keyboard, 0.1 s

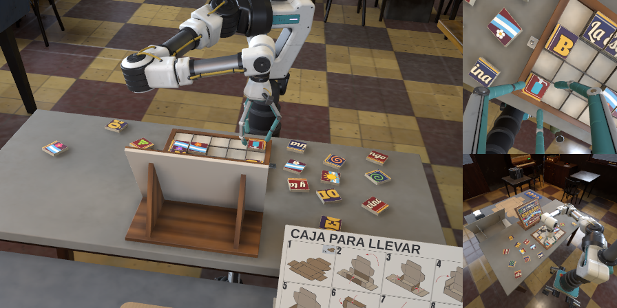R 125 894 1492, 0 100 0, -99 0 13, 74, tips 0 -43 199, 37 22 200, -39 23 200. Base. Camera 936, 3 54 84, 100 -6 0

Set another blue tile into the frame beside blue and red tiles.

> a25 r4 w4 e1 x1
